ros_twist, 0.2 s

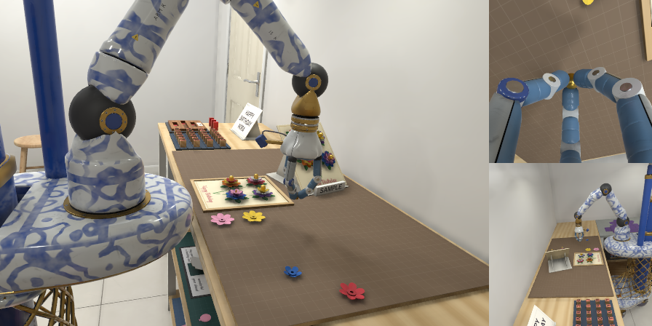R 463 -8 100, 0 -1 -100, 78 62 0, 7, tips 0 -10 146, 11 6 146, -10 6 146. Base. Camera 129 -652 402, 29 90 -32, 96 -28 7

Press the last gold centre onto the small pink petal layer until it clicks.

twist: {linear: {x: -0.118, y: 0.202, z: 0.001}, angular: {x: 0.00, y: 0.00, z: 0.00}}
gripper: {position: 0.000}
thumb: {thumb_x: 0.000, thumb_y: 0.000, thumb_z: 0.000}
index: {index_x: 0.000, index_y: 0.000, index_z: 0.000}
middle: {middle_x: 0.000, middle_y: 0.000, middle_z: 0.000}
cmd_vel: {linear: {x: 0.000, y: 0.000}, angular: {z: 0.00}}
